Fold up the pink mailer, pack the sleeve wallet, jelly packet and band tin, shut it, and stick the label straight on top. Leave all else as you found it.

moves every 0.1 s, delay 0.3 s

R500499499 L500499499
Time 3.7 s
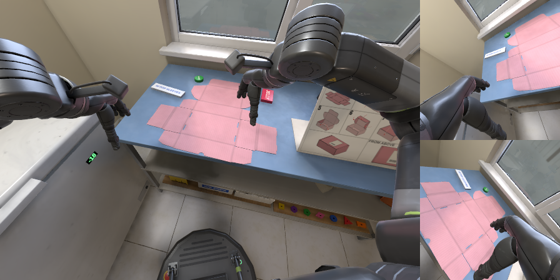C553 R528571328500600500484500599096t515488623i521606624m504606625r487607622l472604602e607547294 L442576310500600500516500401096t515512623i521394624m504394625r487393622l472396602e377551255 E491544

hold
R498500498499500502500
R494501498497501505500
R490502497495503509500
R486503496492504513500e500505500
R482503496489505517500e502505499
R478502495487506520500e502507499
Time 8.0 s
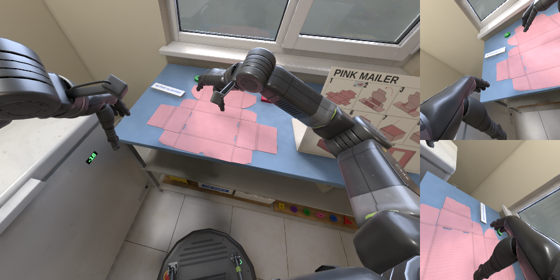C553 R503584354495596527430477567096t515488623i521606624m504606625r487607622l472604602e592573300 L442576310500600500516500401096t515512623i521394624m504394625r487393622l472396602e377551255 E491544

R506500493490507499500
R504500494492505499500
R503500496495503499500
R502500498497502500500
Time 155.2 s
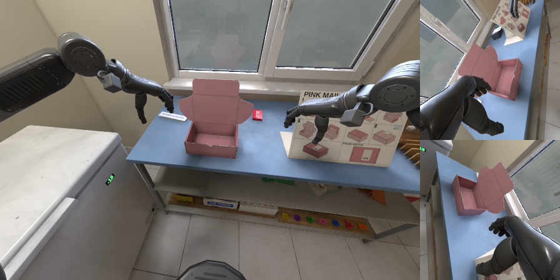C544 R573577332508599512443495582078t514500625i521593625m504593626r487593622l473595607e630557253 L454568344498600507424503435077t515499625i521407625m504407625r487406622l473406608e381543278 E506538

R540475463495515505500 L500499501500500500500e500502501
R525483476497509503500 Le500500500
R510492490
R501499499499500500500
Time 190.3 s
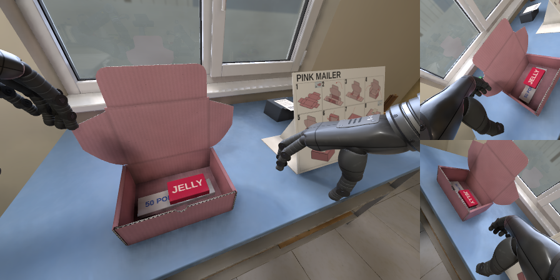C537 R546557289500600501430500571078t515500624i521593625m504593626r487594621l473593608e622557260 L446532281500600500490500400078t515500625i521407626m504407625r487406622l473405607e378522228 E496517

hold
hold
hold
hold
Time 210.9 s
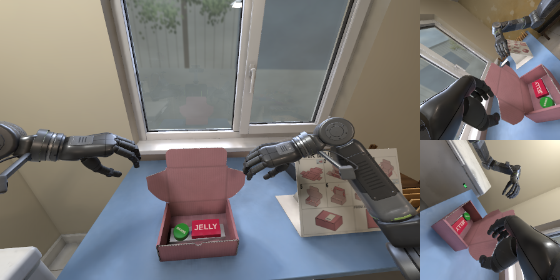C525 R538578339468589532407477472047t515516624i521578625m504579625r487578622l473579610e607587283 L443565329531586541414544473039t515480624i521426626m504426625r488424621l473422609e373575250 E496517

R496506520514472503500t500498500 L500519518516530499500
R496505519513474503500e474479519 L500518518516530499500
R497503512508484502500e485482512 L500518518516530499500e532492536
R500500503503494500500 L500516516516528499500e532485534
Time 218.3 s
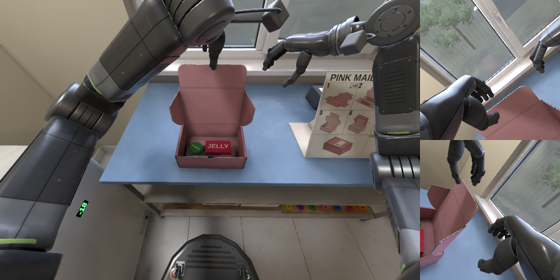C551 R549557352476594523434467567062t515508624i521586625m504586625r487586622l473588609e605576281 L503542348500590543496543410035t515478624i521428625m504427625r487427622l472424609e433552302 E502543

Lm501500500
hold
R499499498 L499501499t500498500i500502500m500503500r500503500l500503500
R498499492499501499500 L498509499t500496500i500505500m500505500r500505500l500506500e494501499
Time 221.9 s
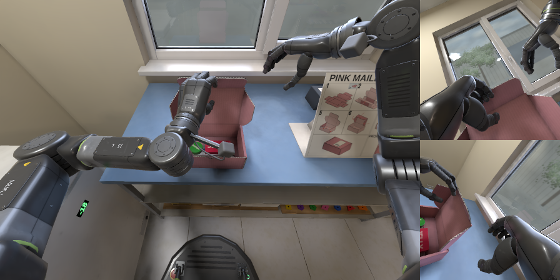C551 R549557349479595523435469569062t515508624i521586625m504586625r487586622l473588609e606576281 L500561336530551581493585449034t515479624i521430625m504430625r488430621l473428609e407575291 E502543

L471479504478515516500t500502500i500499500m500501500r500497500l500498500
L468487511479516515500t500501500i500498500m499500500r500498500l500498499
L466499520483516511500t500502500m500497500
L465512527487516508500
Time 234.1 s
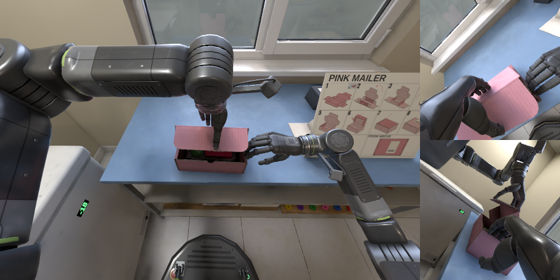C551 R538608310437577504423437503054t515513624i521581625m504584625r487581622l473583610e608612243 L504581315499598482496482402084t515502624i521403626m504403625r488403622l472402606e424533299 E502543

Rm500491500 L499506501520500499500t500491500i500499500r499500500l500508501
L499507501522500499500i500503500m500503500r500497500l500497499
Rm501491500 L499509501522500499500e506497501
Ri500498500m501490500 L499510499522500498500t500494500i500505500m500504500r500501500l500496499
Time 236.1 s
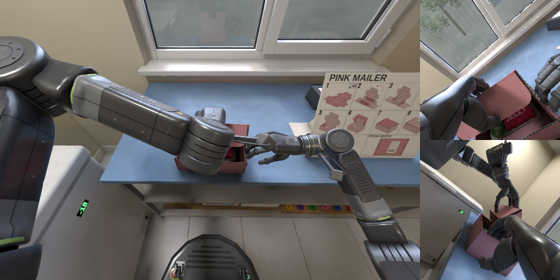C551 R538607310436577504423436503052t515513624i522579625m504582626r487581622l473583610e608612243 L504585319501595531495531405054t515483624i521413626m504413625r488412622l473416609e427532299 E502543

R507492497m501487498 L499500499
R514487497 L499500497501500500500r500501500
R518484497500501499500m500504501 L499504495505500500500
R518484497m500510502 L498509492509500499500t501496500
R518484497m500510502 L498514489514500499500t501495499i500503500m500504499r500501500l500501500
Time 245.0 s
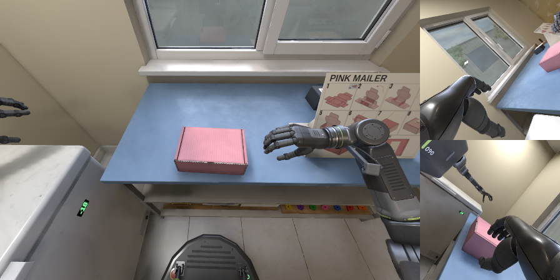C551 R550597309439579504421438504052t515513624i521580625m504580625r487581622l473583610e616606242 L363576317540571558446570453087t515505624i520405627m504401625r487400621l473402606e364551213 E502543

hold
B501499498
B502496492
B505491483
B508486473
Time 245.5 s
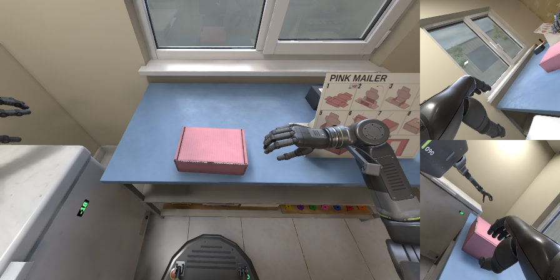C551 R550597309439579504421438504052t515513624i521580625m504580625r487581622l473583610e616606242 L363575317540571558446570453087t515505624i520405627m504401625r487400621l473402606e364551213 E502543

B511481463
B513476453
B515471445
B516468440
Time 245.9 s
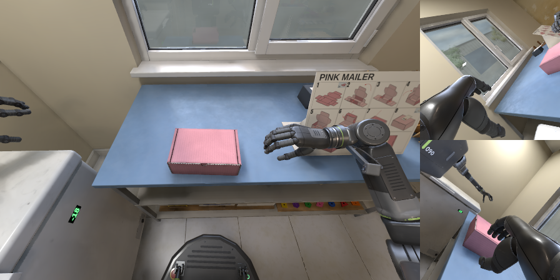C551 R551597309439579504421439504052t515513624i521580625m504580625r487581622l473583610e617606242 L364576317540570559446570453087t515505624i520405627m504401625r487400621l473402606e365551213 E502543

B518464433
B519462428
B520460424
B521458421
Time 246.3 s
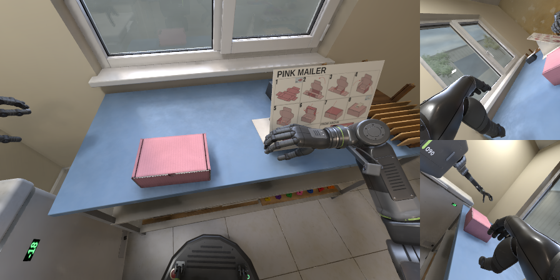C551 R551597309439579504421438504052t515513624i521580625m504580625r487581622l473583610e616606242 L364575317540571558446570453087t515505624i520405627m504401625r487400621l473402606e364551213 E502543

B522456418
B521457419
B521457418
B520458421
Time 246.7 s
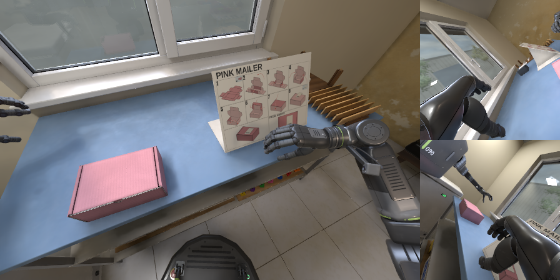C551 R551597309439579504421439504052t515513624i521580625m504580625r487581622l473583610e617606242 L363576317540571558446570453087t515505624i520405627m504401625r487400621l473402606e365551213 E502543

B520460426
B519462429
B518466434
B516470441
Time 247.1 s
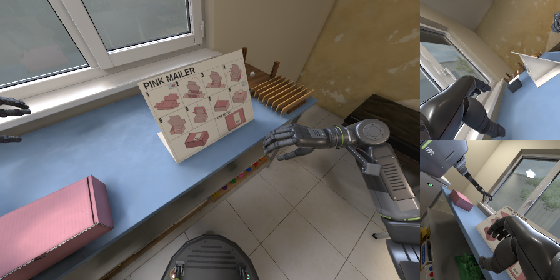C551 R550598309438579503421438504052t515513624i521580625m504580625r487581622l473583610e616606241 L363575317540571558445569453087t515505624i520405627m504401625r487400621l473402606e364551212 E502543

B514473449
B511477458
B509483467
B507488475
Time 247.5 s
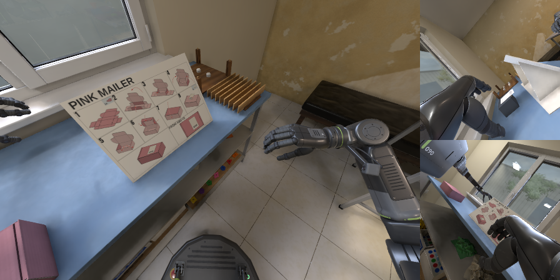C551 R550597309438579503421438504052t515513624i521580625m504580625r487581622l473583610e615606242 L363575317540571558445569453087t515505624i520405627m504401625r487400621l473402606e363551213 E502543

B505493485
hold
hold
hold
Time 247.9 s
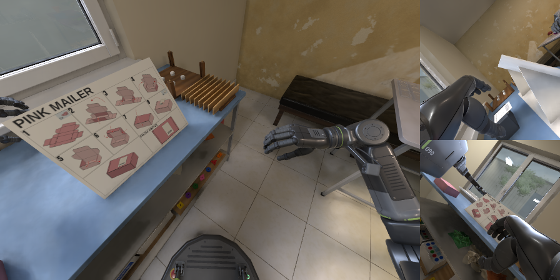C551 R550598309438579504421438504052t515513624i521580625m504580625r487581622l473583610e615606242 L363575317540571558445569453087t515505624i520405627m504401625r487400621l473402606e363551213 E502543

hold
hold
L509503517500499500500t500498500i501494498m500502500r500502500l500502501
L517508534t500493500i501497498m500507500r500507500l500506503
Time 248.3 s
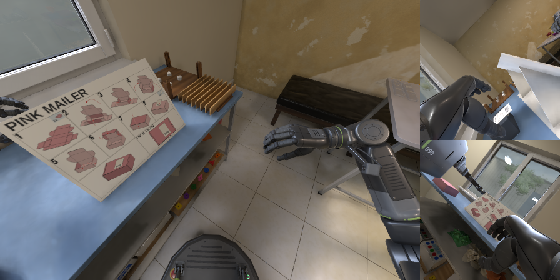C551 R550597309439579504421438504052t515513624i521580625m504580625r487581622l473583610e616606242 L363576317540571558446570453087t515505624i520405627m504401625r487400621l473402606e364551213 E502543

L521512542500499501500t500488500i500503498m500512500r500512500l500511503
L519511539500498501500t500488500i500503498m500512500r500513500l500510502
L512506524t500488500i500503498m500512500r500512500l500510501
L505501509t500489500i500506499m500512500r500512500l500511500
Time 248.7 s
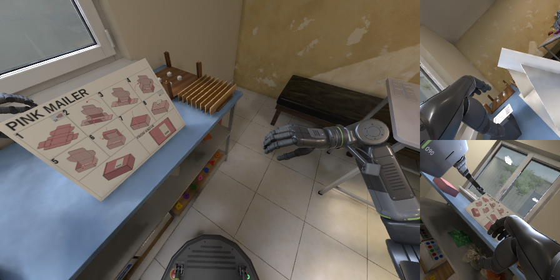C551 R550597309439579504421438504052t515513624i521580625m504580625r487581622l473583610e616606242 L365577322540570559446570453086t515504624i521405627m504402625r488401621l473403606e363552218 E502543

Lt500489500i500511500m500512500r500512500l500513500
Lt500490500i500512500m499512500r500512500l500511500
Lt500491500i500512500m499505500r500505500l500505500
Lt500496500i500512500m500505500r500505500l500502500
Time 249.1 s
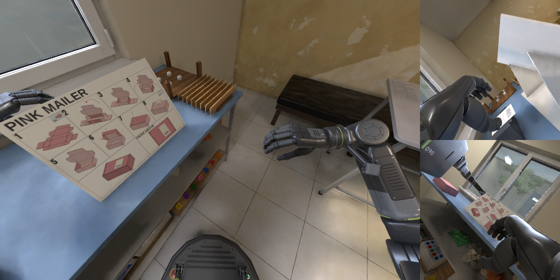C551 R550597309439579503421438504052t515513624i521580625m504580625r487581622l473583610e616606242 L371581334538571559446569452058t515487624i521410625m505419625r488419621l473419609e363553225 E502543

Lt500497500i500511500l500501500
Lt500497500i500506500
Lt500495499i500502499 E501500
Lt501486497i500506498m500504499 E513497
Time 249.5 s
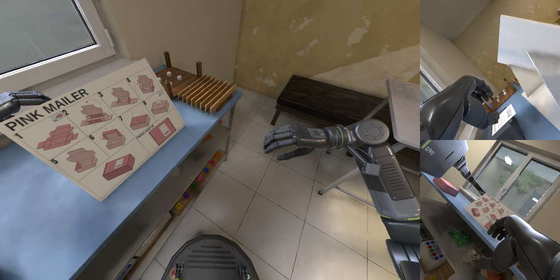C551 R550597309439579504421438504052t515513624i521580625m504580625r487581622l473583610e616606242 L371581335538571559446569452034t515477624i521426626m504430625r488430621l473429609e363553226 E502543

Lt502480494i500510497m500506498 E539490
Lt501482494i500509498m500506498 E573480
Li500506499m500503499 E604472
Lt500496499 E626466
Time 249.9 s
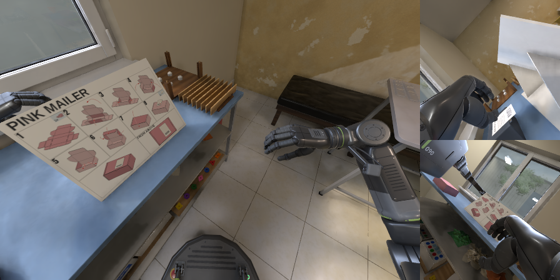C551 R551597308439579504421438505052t515513624i521580625m504580625r487581622l473583610e616606241 L372581336539571559446569452022t516470623i521434625m504433625r488432621l473430609e363553227 E502543

Lt500499500 E633464
E625466
E602472
E568482
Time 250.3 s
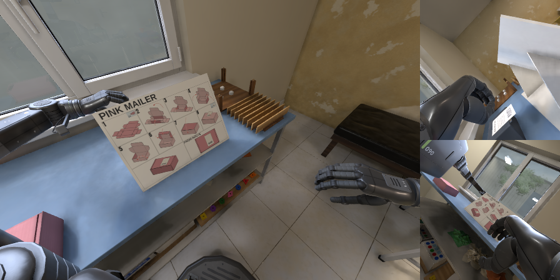C544 R578600283444579526429438533052t515513624i521580625m504580625r487581622l473583610e614609196 L422584374558571541432569476000t517454618i521442623m504438623r488432621l473430609e374556276 E524537

hold
hold
hold
hold
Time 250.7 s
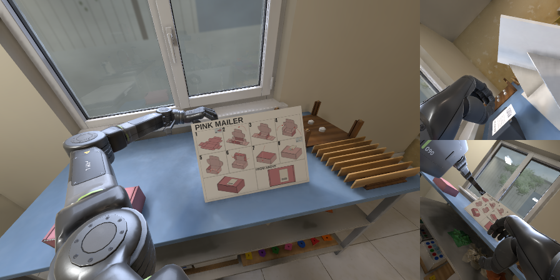C535 R596605240462579549452438562052t515513624i521580625m504580625r487581622l473583610e589613147 L499588393570571510429569509000t516454619i521442623m504438623r488432621l473430609e411561327 E551529

hold
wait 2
Lt499520505i500491502m500494502
hold
Lt499514504i500494502m500497501r500502500l500502500
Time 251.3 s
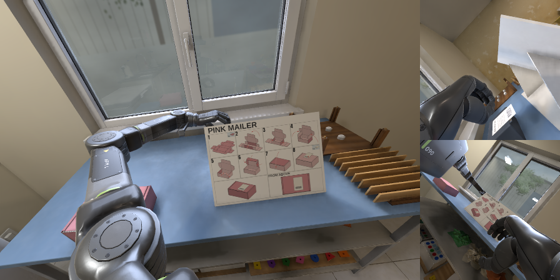C534 R597605236465579551455438565052t515513624i521580625m504580625r487581622l473583610e585614143 L507589393570571506429569513000t516454619i521442623m504438623r488432621l473430609e417561331 E554529

L504510499500500496500t499510502i500493501m500495501r500496500l500496500
L510525499501500492500t500507501i500494500m500495500r500495500l500495500
L514537500501500489500i500495500
L515538501501499488500m500498500
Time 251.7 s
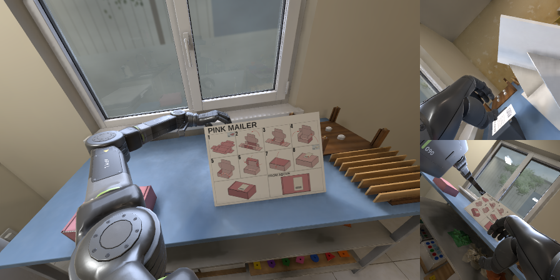C534 R597605236465579551455438565052t515513624i521580625m504580625r487581622l473583610e585614143 L507589393571570506429570513024t515472624i521434625m504433625r488433621l473431609e417561332 E554529

L515536501501499488500t500501500
L515531501501499489500
L516525500501500491500
L518520500501500493500
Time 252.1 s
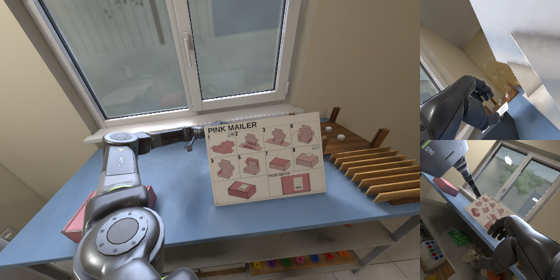C534 R597605235465579551455438565052t515513624i521580625m504580625r487581622l473583610e585614143 L513603393581558508441580513035t515478625i521428625m504428625r488428621l473426609e422564335 E554529

L513512500501500495500
L506504499
L501499499
hold
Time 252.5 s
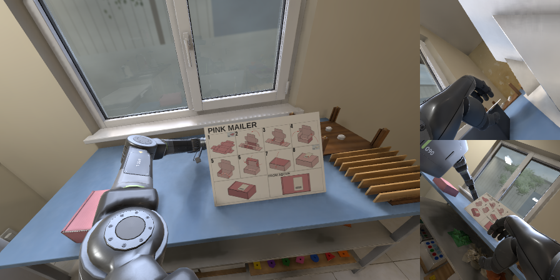C534 R597605235465579551455439565052t515513624i521580625m504580625r487581622l473583610e585614142 L520613394587548508451586514035t515478625i521428625m504428625r488428621l473426609e432572339 E554529

hold
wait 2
L499498499
hold
hold
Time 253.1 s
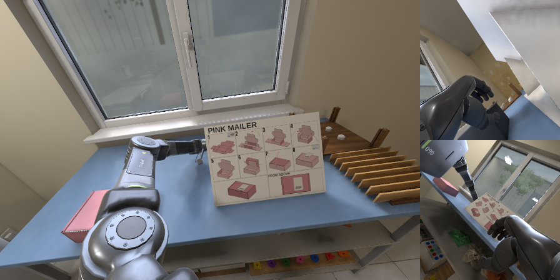C534 R597605235465579551455438565052t515513624i521580625m504580625r487581622l473583610e585614143 L521614394588547509452587514035t515478625i521428625m504428625r488428621l473426609e434573340 E554529

hold
L508498500t500497500i500503500m500503500r500503500l500503500
L515498500t500495499i500502500m500501500
L520499501499500499500t500497500i500502500m500502500r500502500l500502500e513503503
L519499501499499499500t500497500i500502500e514502505
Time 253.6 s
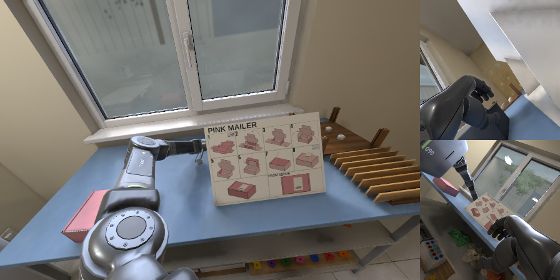C534 R597605235465579551455438565052t515513624i521580625m504580625r487581622l473583610e585614143 L520614394588547509452587514035t515478625i521428625m504428625r488428621l473426609e434573340 E554529

L519499501t500493498i500504499m500503499
L517498501500499499500t500501500i500501500m500501500
L511499500i500499500
L504499499
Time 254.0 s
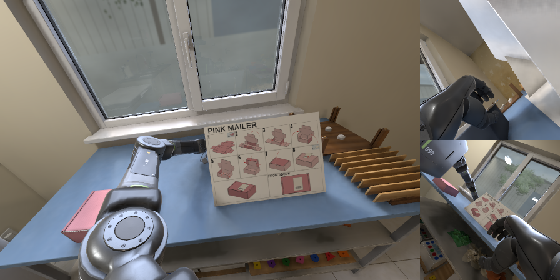C534 R597605235465579551455438565052t515513624i521580625m504580625r487581622l473583610e585614143 L526614395588546508453587513029t515475624i521430625m504430625r488430621l473428609e439574342 E554529

hold
Lt500498500i500502500m500503500r500502500l500503500
Lt500495500i500504500m500505500r500505500l500505500
Li500504500m500505500l500505500
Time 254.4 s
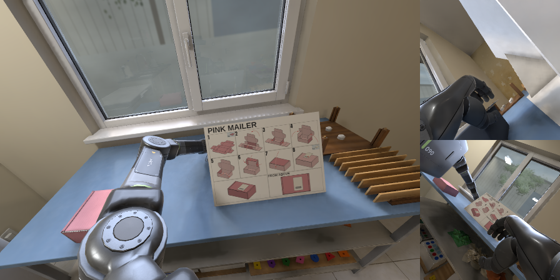C534 R597605235465579551455438565052t515513624i521580625m504580625r487581622l473583610e585614143 L532614395589545509454588513028t515475624i521432625m504431625r488430621l473428609e442575342 E554529

Lt500496500i500504500m500505500r500505500l500505500
Lt500496500i500504500m500505500r500505500l500505500
Li500504500m500505500r500505500l500505500
Lt500496500i500504500m500505500r500505500l500505500
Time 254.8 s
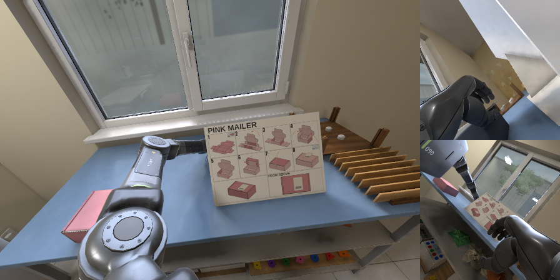C534 R597605235465579551455438565052t515513624i521580625m504580625r487581622l473583610e585614143 L532614395589545509454588513020t515471624i521435625m504436625r488435621l473433609e442575342 E554529

Lt500496500i500505500m500505500r500505500l500505500
Lt499496500i500505500m500505500r500505500l500505500
Lt499496500i500505500m500505500r500505500l500505500
Lt500496500i500505500m500505500r500505500l500505500
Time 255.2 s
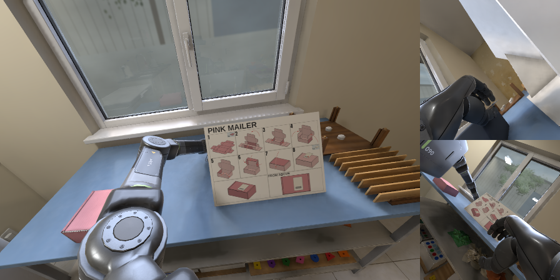C534 R597605235465579551455438565052t515513624i521580625m504580625r487581622l473583610e585614143 L532614395589545509454588513010t516466624i521440625m504443626r488441622l472440609e442575342 E554529

Lt500496500i500501500m500501500r500504500
Lt500495500m500500499
Lt500499500i500503499m500502499r500503500l500503500
Lt501495498i500506499m500504499r500504500l500504500
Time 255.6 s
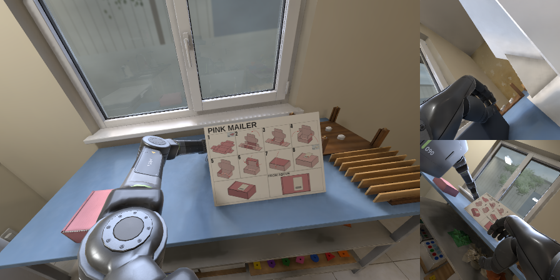C534 R597605236465579551455438565052t515513624i521580625m504580625r487581622l473583610e585614143 L532613395589545509454588513000t515461624i521445626m504447626r488447622l472446609e442575342 E554529

Lt501491496i500509497m500506498
Lt501489496i499509497r500502499
Lt501488496r501503499
Lt501489496i499507497
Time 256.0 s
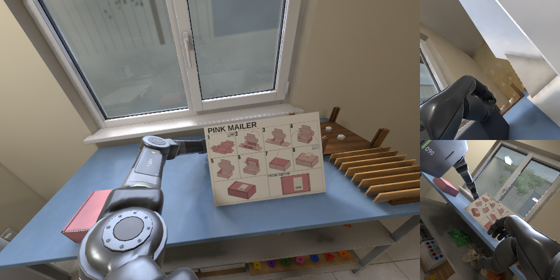C534 R597605236465579551455438565052t515513624i521580625m504580625r487581622l473583610e585614143 L532613395589545509454588513000t515460624i521446626m504448626r487451622l472450609e442575342 E554529

hold
hold
L499494499496498497500r500503498
L499488500491496494500
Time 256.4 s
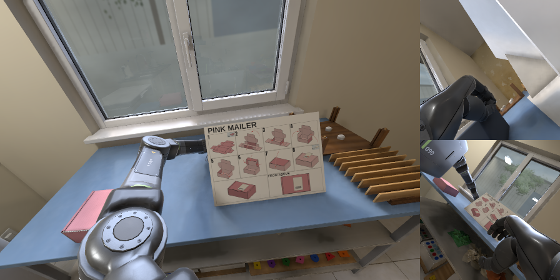C534 R597605236465579551455438565052t515513624i521580625m504580625r487581622l473583610e585614143 L532613396589545509454588513000t515458624i521446626m504448626r488451622l472451609e442575343 E554529

L499483500489495492500
L498481500490495491500t501492497i500506498r500501500
L498480500491496489500t501493497m500502498
L499478500493497488500t500494498m500502499
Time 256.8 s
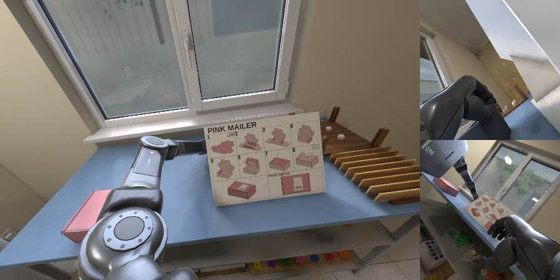C534 R597605235465579551455438565052t515513624i521580625m504580625r487581622l473583610e585614142 L532610396591541509459591504000t515459624i521446625m504449626r487452621l472451609e441575342 E554529

L499476500495498488500i499505498
L498473501499499488500
L497470500505501489500
L495470500511502492500
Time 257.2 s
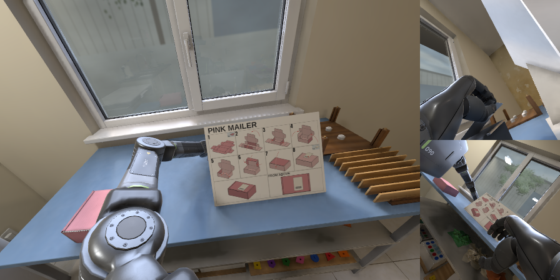C534 R597605235465579551455438565052t515513624i521580625m504580625r487581622l473583610e585614143 L532603396595530509471595493000t515459624i521447625m504449625r487452622l472451609e438575341 E554529

L488472499512502494500
L479476497510501496500
L469482495508501498500
L462486494506501499500
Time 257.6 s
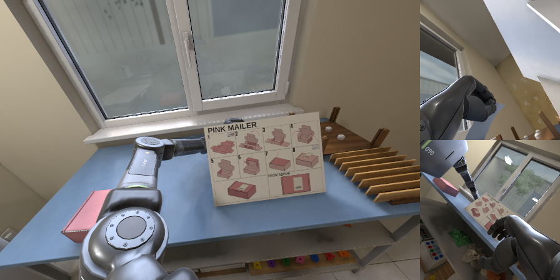C534 R597605235465579551455438565052t515513624i521580625m504580625r487581622l473583610e585614143 L531590397599514510486599500000t515459624i521447625m504449625r487453622l472451609e438575341 E554529

L459490493505501500500
L457490493505501501500
L458490493505501501500t500492497r501502499
L461491494504501500500
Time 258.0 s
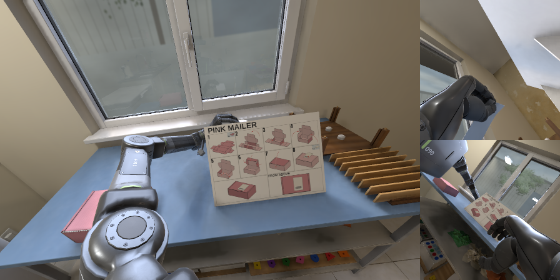C534 R597605235465579551455438565052t515513624i521580625m504580625r487581622l473583610e585614143 L517583395599510510489599511000t515459624i521447625m504449625r487453622l472451609e431571339 E554529

L475494496503501500500
hold
Lt499493497r499500500
hold
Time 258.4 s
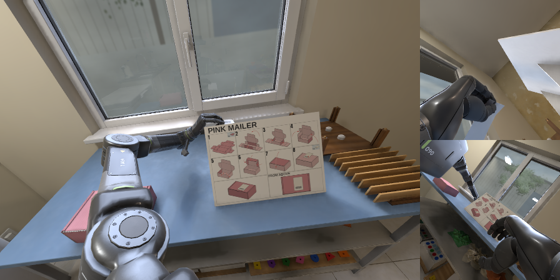C534 R597605235465579551455438565052t515513624i521580625m504580625r487581622l473583610e585614143 L502580393599511510488598517000t515459624i521446625m504449625r488453621l472451609e422566335 E554529

hold
B499501503
Lt500493498r501501499 B495505512
B489511525
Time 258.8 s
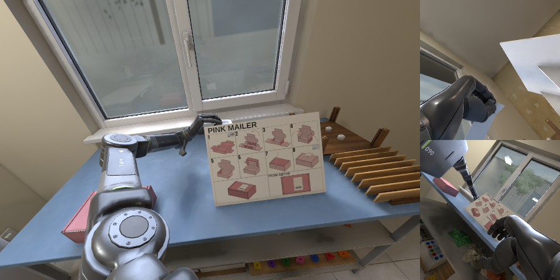C534 R597605235465579551455438565052t515513624i521580625m504580625r487581622l473583610e585614143 L500580393599511510488598518000t515459623i521446625m504450625r487453622l472451609e421565334 E554529

B482517537
B476522549
B472526559
B469529567
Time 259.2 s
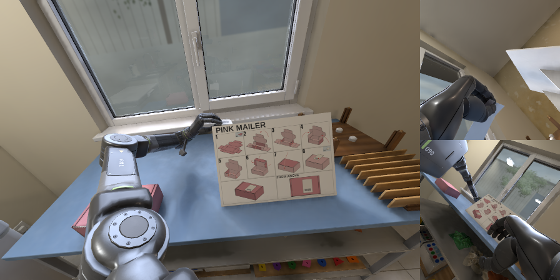C534 R597606235465579551455438564052t515513624i521580625m504580625r487581622l473583610e584614141 L500580392599511510487598518000t515459624i521447625m504450625r487453621l472451609e422565335 E554529

B466532573
B464532575
B463533577
Lr500499500 B464532576
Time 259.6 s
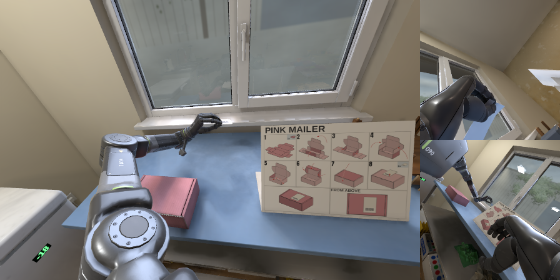C534 R597605235465579551455438565052t515513624i521580625m504580625r487581622l473583610e585614139 L500580392599511510488598518000t515459624i521446625m504450625r488453621l472451609e426565335 E554529

B466531571
B468529566
B473525558
B478520548
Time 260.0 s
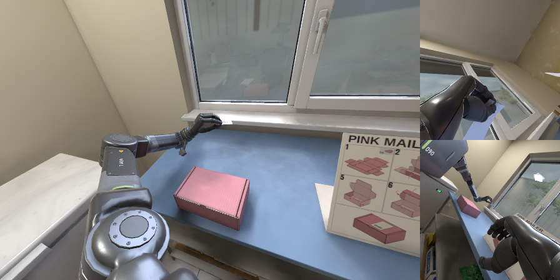C534 R597605235465579550455439565052t515513624i521580625m504580625r487581622l473583610e586614139 L500580392599511510488598518000t515459624i521447625m504450625r487452621l472451609e427565335 E554529

B483516536
B489510523
B496504511
hold
